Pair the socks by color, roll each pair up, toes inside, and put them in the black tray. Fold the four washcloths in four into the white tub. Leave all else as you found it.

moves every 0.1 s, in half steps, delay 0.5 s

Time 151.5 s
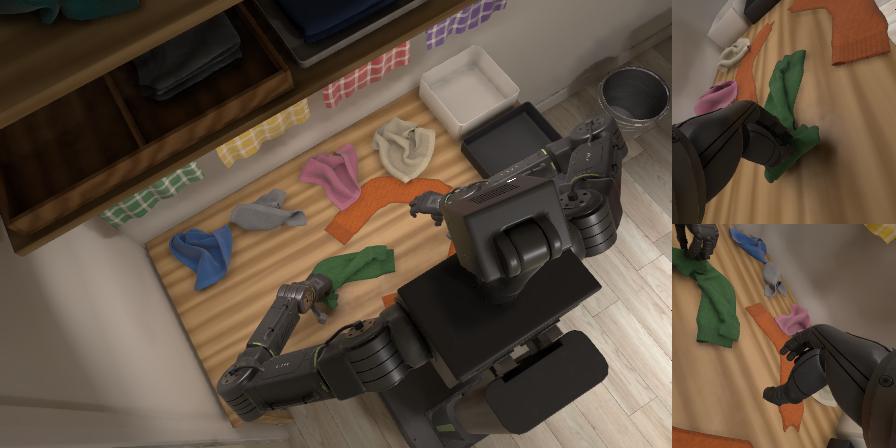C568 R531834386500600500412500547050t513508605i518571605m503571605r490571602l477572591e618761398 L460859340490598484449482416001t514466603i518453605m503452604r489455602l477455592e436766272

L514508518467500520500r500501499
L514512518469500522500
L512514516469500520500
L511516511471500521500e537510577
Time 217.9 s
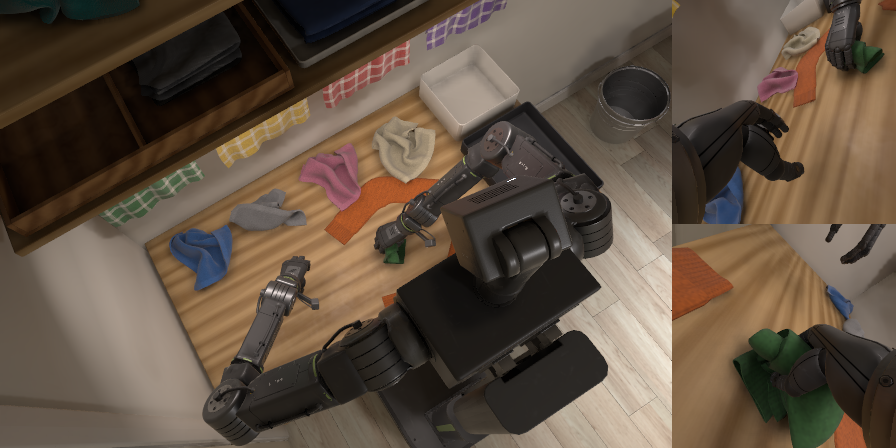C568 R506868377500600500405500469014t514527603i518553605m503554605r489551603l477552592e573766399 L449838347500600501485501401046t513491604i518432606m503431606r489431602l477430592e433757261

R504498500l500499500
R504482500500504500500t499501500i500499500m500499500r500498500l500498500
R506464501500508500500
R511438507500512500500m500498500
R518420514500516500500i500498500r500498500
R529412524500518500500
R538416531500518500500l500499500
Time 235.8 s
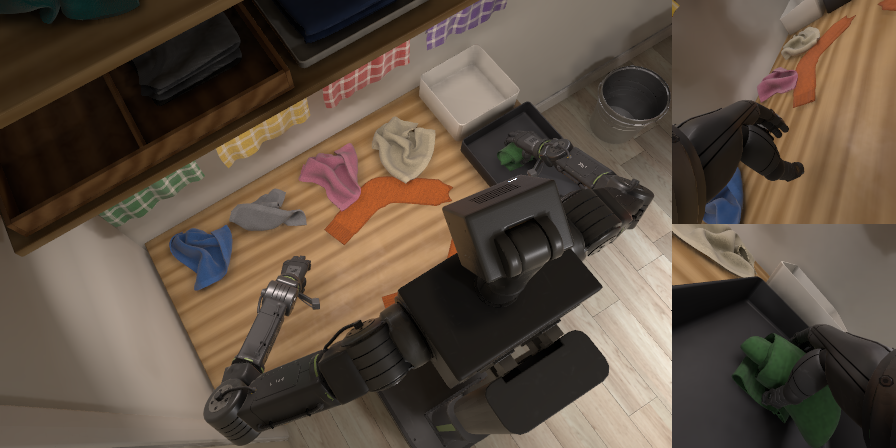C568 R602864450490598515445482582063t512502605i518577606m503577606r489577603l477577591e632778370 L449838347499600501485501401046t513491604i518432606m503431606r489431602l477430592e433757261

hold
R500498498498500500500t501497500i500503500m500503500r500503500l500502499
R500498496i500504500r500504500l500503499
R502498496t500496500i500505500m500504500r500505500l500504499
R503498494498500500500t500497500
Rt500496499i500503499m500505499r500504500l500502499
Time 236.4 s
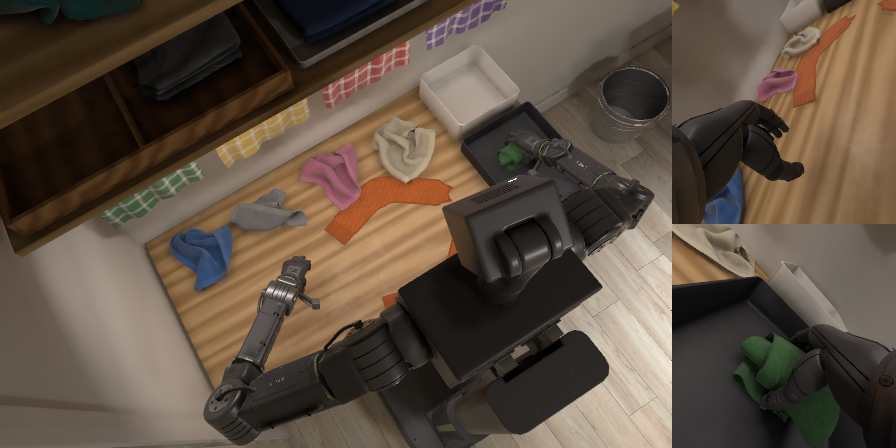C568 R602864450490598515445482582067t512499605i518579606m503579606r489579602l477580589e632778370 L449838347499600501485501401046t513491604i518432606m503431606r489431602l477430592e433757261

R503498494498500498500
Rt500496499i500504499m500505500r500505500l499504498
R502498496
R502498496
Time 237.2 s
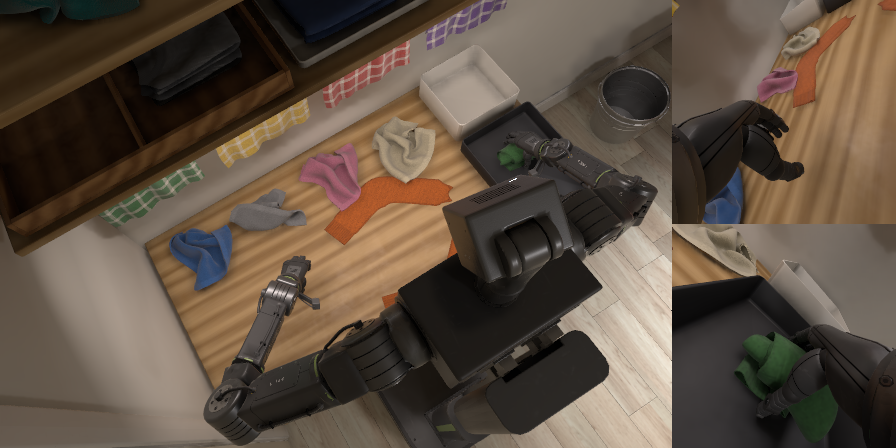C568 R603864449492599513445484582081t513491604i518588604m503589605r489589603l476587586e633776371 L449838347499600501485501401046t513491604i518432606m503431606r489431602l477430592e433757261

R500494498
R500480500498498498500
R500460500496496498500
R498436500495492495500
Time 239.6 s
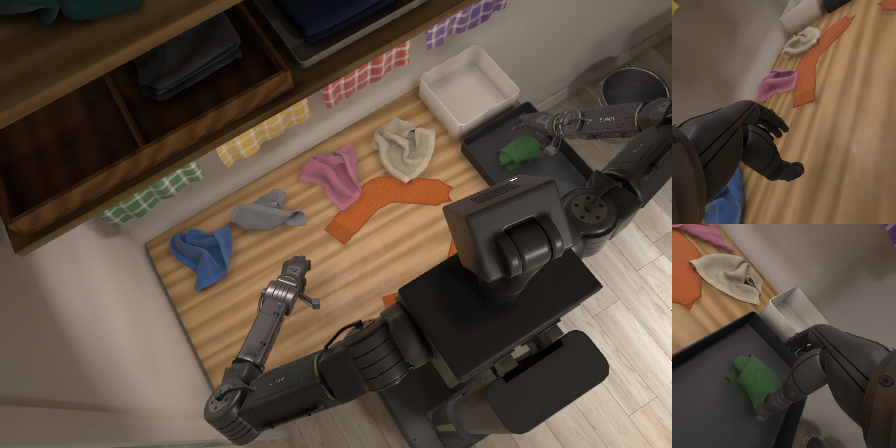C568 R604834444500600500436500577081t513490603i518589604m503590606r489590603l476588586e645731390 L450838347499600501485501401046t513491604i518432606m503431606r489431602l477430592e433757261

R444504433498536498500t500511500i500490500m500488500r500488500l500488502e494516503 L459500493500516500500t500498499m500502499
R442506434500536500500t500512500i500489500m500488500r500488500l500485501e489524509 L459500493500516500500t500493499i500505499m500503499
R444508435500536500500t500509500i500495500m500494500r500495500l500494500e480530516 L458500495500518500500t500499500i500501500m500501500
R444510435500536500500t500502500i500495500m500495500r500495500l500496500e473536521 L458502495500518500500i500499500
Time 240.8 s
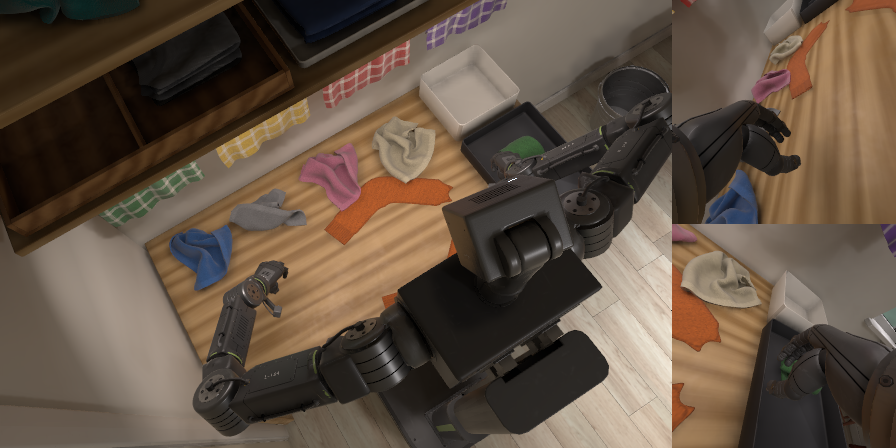C568 R580837417500600500484500599028t513519604i518558605m503560605r490560602l477562592e638738394 L432838345500600501462500408028t513481604i518440605m504441605r489440602l477438592e430751264

R474528463500520500500e325472579 L496498498500502500500
R494518487504516497500e350468558
R499516494505516495500e390484529
R492526483500520496500e410508509 L502498498
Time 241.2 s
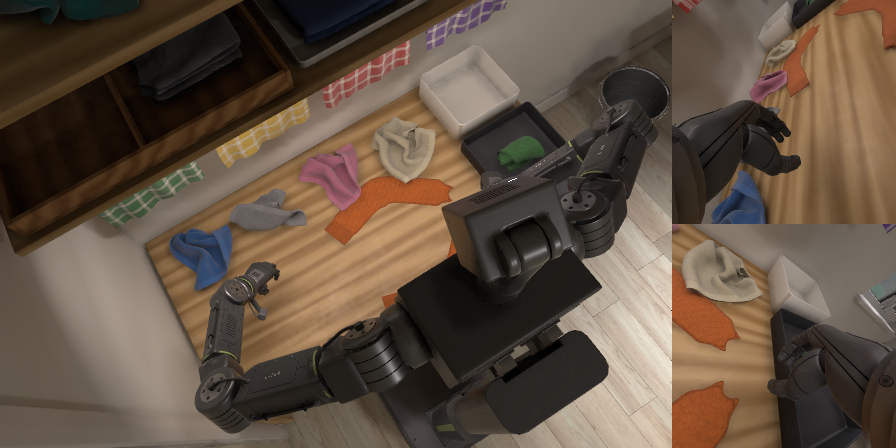C568 R571842405500600500506500600028t513519604i518559605m503560605r490560602l477562592e627749399 L426839344500600501454501411028t513481604i518440605m504441605r489440602l477438592e430753266

R485542472498526498500e412528495
R480556467498526500500e426546483
R482562469500520500500e451556474
R487560474500512500500e475556471
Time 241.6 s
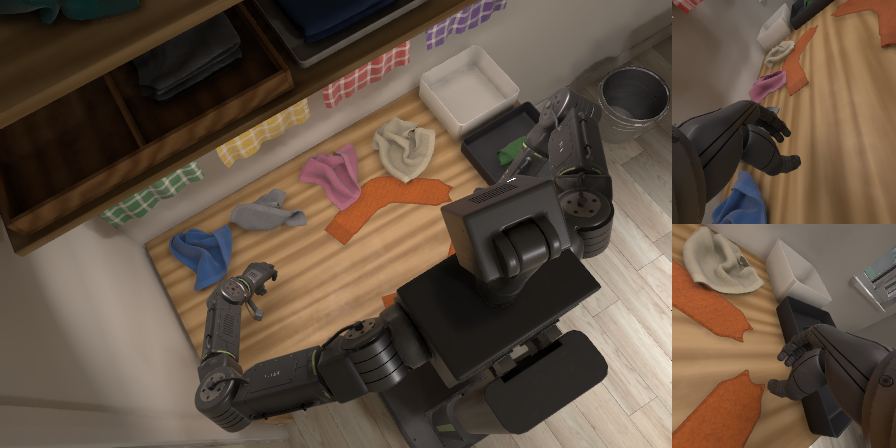C568 R566848398499600500519500598028t513519604i518560605m503560605r490560602l477562592e602750408 L425839344500600501453501412028t513481604i518440605m504441605r489440602l477438592e430753266

R494550483e493546475
R499538492e504536480
R500526498e512526485
R502518498e513518490
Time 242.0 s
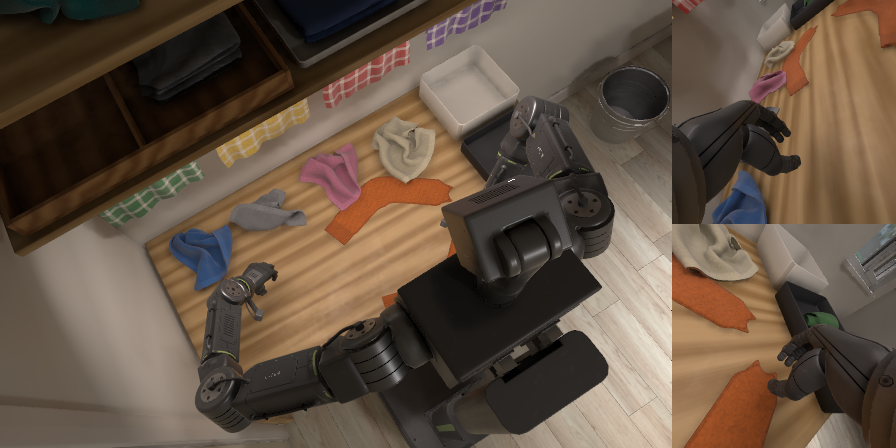C568 R563856394500600500533500594028t513519604i518560605m503560605r490560602l477562592e587754408 L425839344500600501453501412028t513481604i518440605m504441605r489440602l477438592e430753266

R504514499e513516490
R502512500e513514490
R502512500e515514490
R502510500e513512492
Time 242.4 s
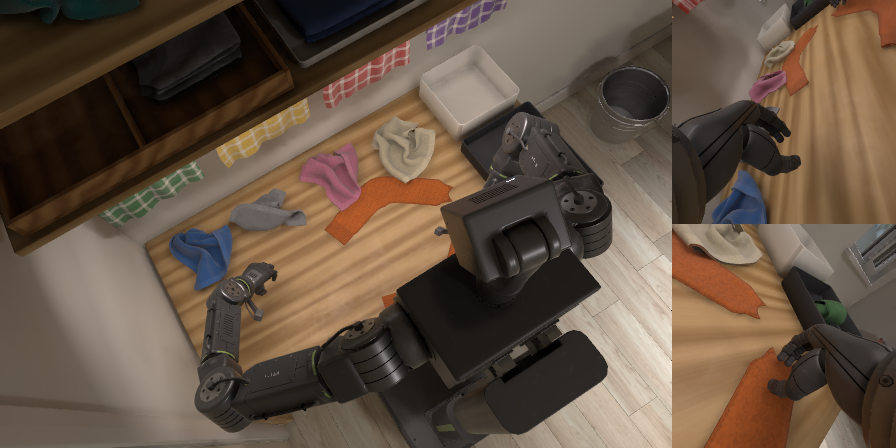C568 R562864391500600500536500593028t513519604i518560605m503560605r490560602l477562592e584763403 L425839344500600501453501412028t513481604i518440605m504441605r489440602l477438592e430753266

hold
hold
hold
Rt500501500i500499500m500499500r500499500l500498500
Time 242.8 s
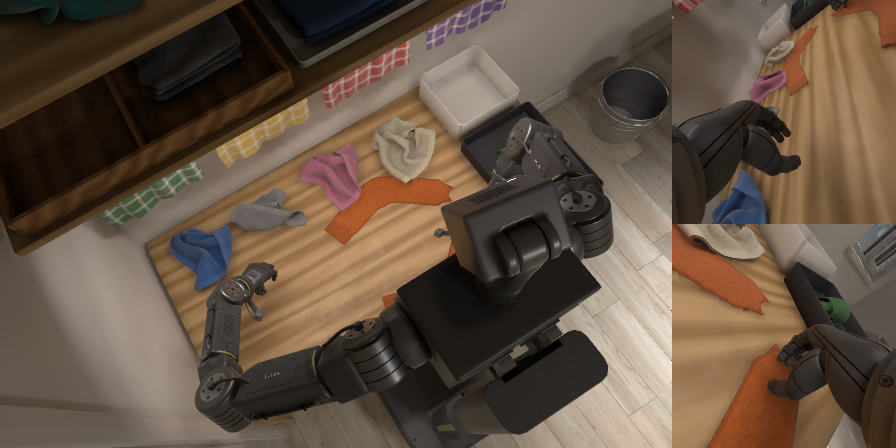C568 R562867391500600500536500593028t513519604i518560605m503560605r490560602l477562592e587766402 L425839344500600501453501412028t513481604i518440605m504441605r489440602l477438592e430753266

Rt500504500i500495500m500496500r500495500l500495500
Rl500495500
Rt500504500i500495500m500496500r500495500l500495500
Rt500503500i500495500m500496500r500495500l500495500
Rt500503500i500495500m500496500r500495500l500495500
Rt500503500i500495500m500496500r500495500l500495500
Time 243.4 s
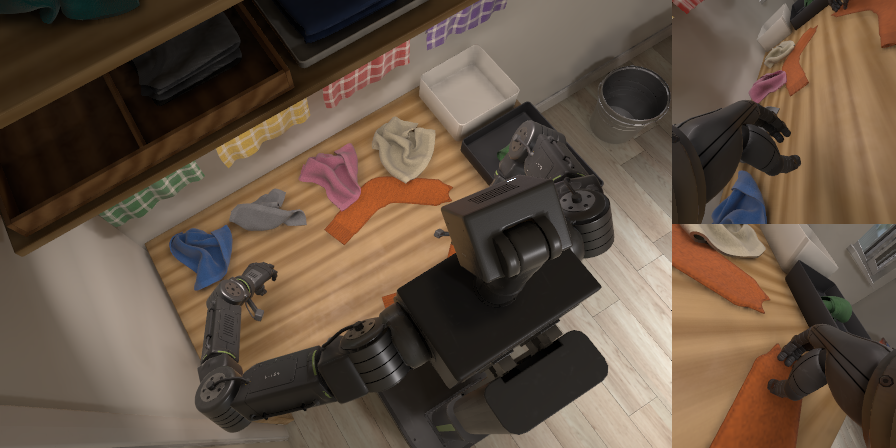C568 R562868391500600500536500593028t513519604i518559605m503560605r490560602l477561592e588767400 L425839344500600501453501412028t513481604i518440605m504441605r489440602l477438592e430753266

Rt500503500i500495500m500496500r500495500l500495500
Rt500504500i500495500m500496500r500495500l500495500
Rt500504500i500494500m500495500r500495500l500495500
Rt500504500i500494500m500495500r500495500l500495500
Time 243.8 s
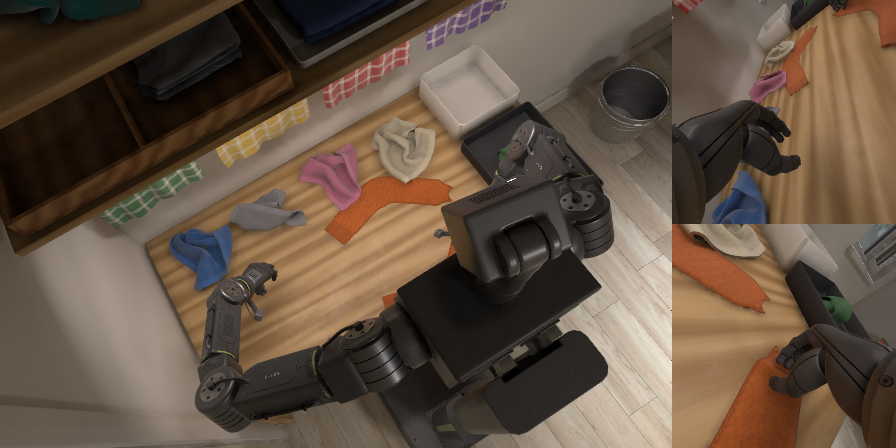C568 R562868391500600500536500593018t513523604i518553605m503555605r490553602l477555592e588767400 L425839344500600501453501412028t513481604i518440605m504441605r489440602l477438592e430753266

Rt500504500i500494499m500495500r500495500l501494500
Rt500505500i500494498m500495500r500495500l501495500
Rt500505500m500495500r500496500
Rt500506500m500495500
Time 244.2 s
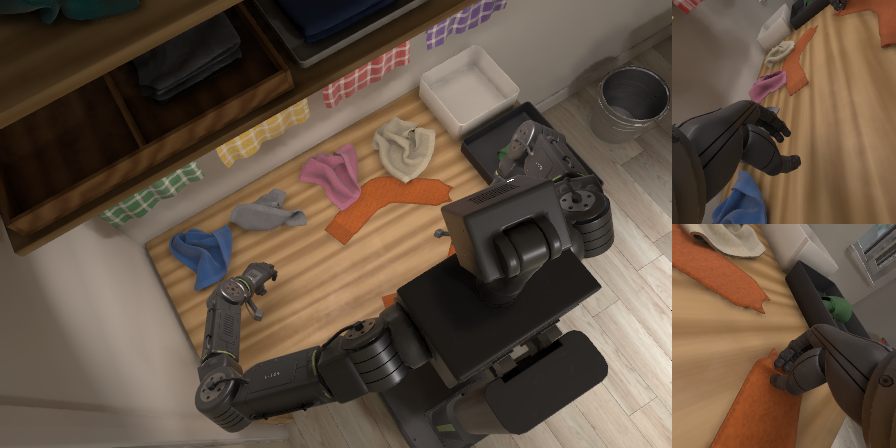C568 R562868391500600500536500593009t513527604i518547606m503550605r490547602l476548592e588767400 L425839344500600501453501412028t513481604i518440605m504441605r489440602l477438592e430753266

Rt500507500m500495500
Rt501513496i499495498m501497498
Rt503526488i498487494m501493495
Rt505537479i497481490m501489493
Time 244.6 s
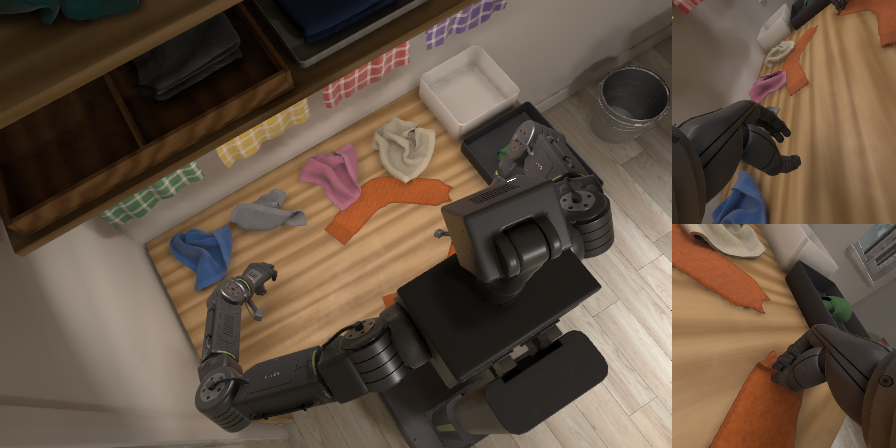C568 R562868391500600500536500593001t513530605i518542605m503544605r490542602l477542592e588767400 L425839344500600501453501412028t513481604i518440605m504441605r489440602l477438592e430753266

Ri497480490
hold
hold
Rm500488494
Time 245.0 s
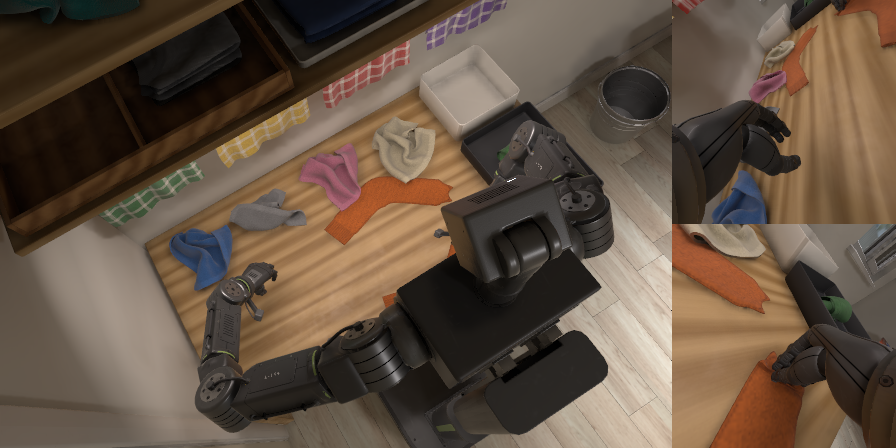C568 R562868391500600500536500593000t512531606i518542605m503540606r490539602l477540592e588767401 L425839344500600501453501412028t513481604i518440605m504441605r489440602l477438592e430753266

hold
hold
hold
hold
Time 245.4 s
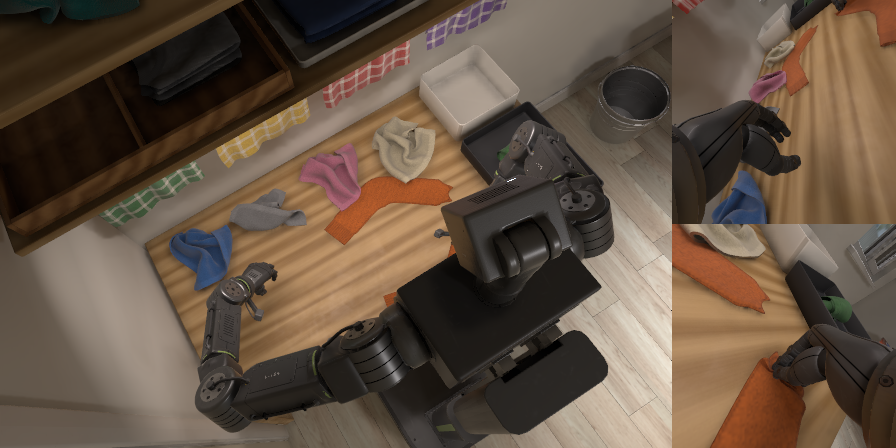C568 R562868391500600500536500593000t513535605i518540605m505541606r490539602l477540592e588767401 L425839344500600501453501412028t513481604i518440605m504441605r489440602l477438592e430753266

hold
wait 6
R504502500m502487492
Rt506527483
hold
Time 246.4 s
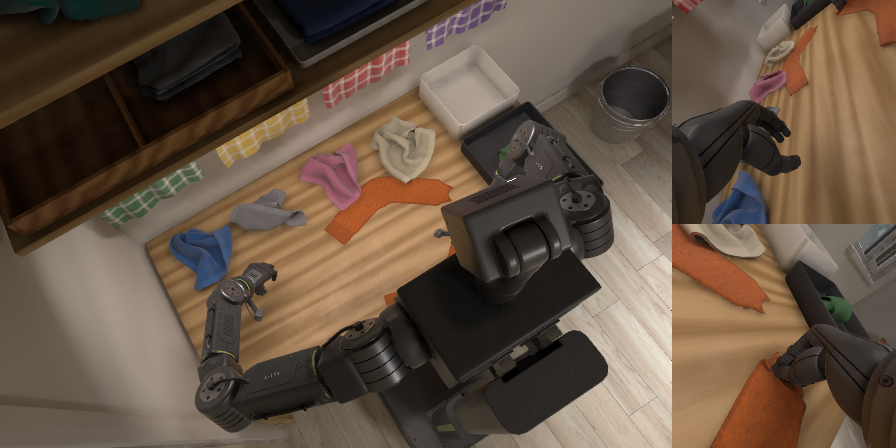C568 R562868391500600500536500593000t511537604i518539605m503541606r490539602l477540592e588767401 L425839344500600501453501412028t513481604i518440605m504441605r489440602l477438592e430753266

R502500498t506523485m502490494
Rt506522486
hold
hold
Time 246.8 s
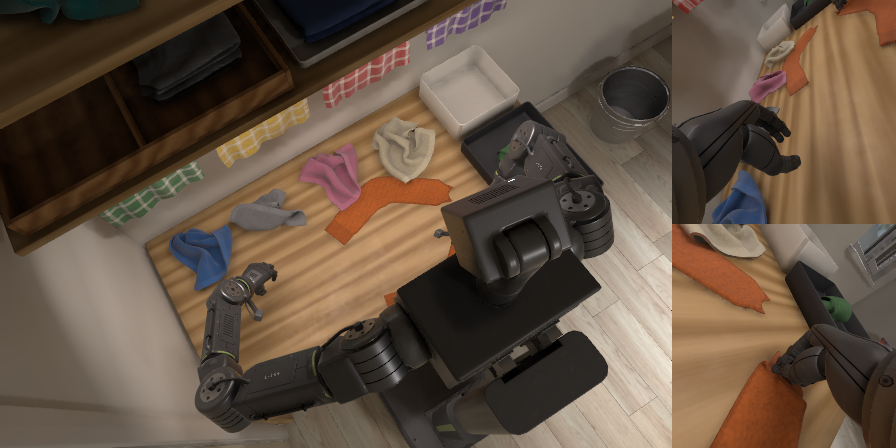C568 R562868391500600500536500593000t510543602i518538604m503540606r490539602l477540592e588767401 L425839344500600501453501412028t513481604i518440605m504441605r489440602l477438592e430753266

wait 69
R500494498502492502500e512500499
R500484498502484502500
R499472496501474504500
R497462496503466506500
R493456493503460508500e505464523
R493456493503460506500e497464522
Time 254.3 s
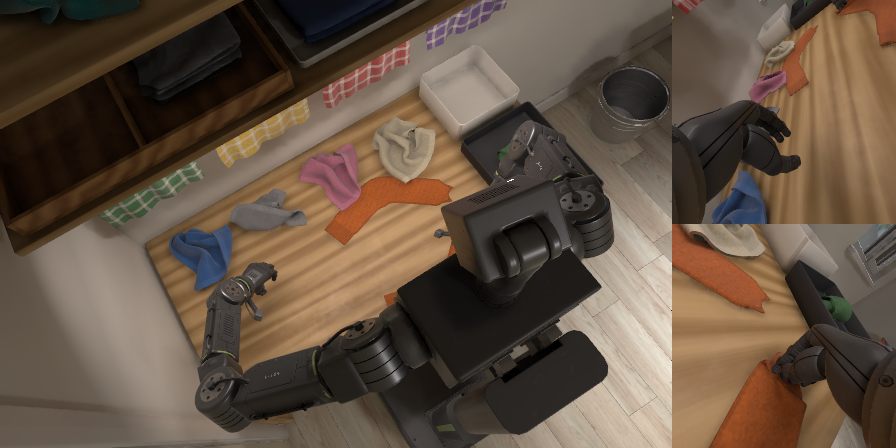C568 R562868391500600500536500593000t511546601i518537604m503539605r490539602l477540592e588768400 L425839344500600501453501412028t513481604i518440605m504441605r489440602l477438592e430753266

R495470493501472504500e494472517
hold
R500496498t501491504i500505502m501503500r500504500l500504500
Rt501490505i500505501
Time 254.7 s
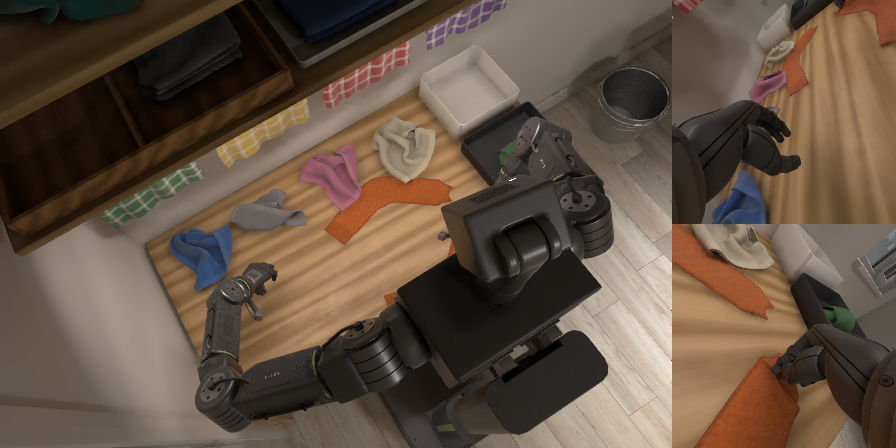C568 R561864391498600501523500597000t511546601i518537604m503539605r490539602l477540592e591765402 L425839344500600501453501412028t513481604i518440605m504441605r489440602l477438592e430753266

Rt500491504i501504501m500502500r500503500
Rt500493502i501500499
Rt499491502i501501500
R502500500t499493501i501500500
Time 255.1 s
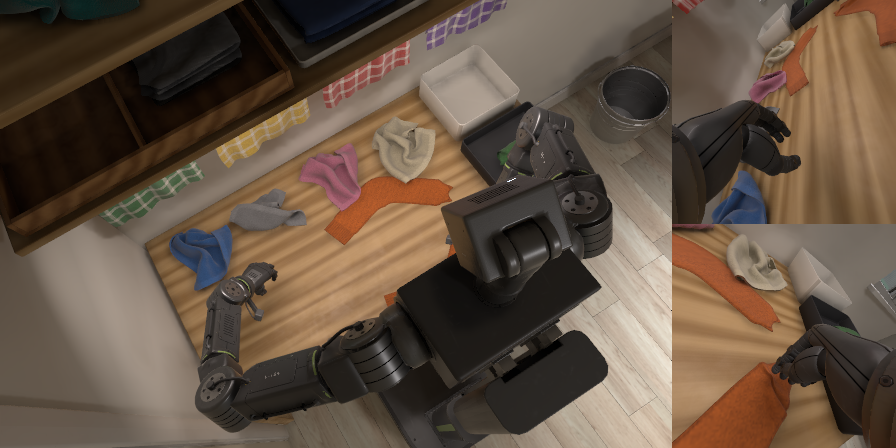C568 R560858390495600501505499600000t511546601i518537604m503539605r490539602l477540592e591760405 L425839344500600501453501412028t513481604i518440605m504441605r489440602l477438592e430753266

hold
Rt498495501
Rt498496501
hold
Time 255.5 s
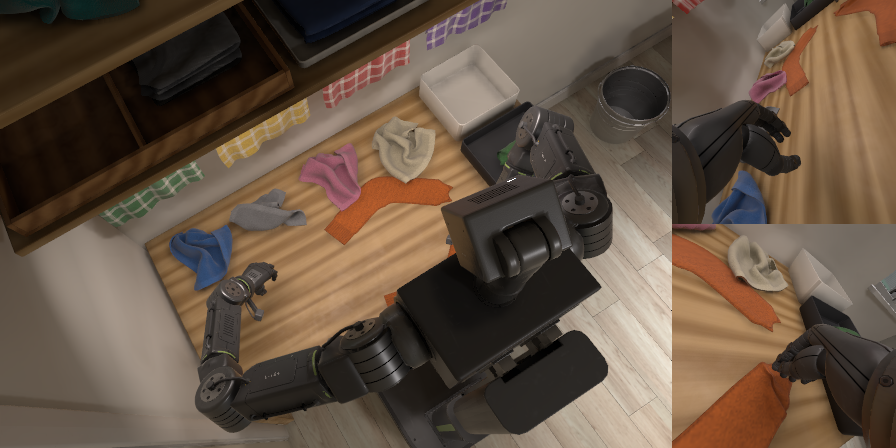C568 R560858390495600501505499600000t512545602i519541605m503541606r490542602l477544592e591760405 L425839344500600501453501412028t513481604i518440605m504441605r489440602l477438592e430753266

hold
R497482496501486504500i501501501e514492504
R489464491503472508500e574498491
R485448488507464511500t497496501e598496486
R485440490510462513500t497493502i501502501e593490485
R481438490510460515500e570482491
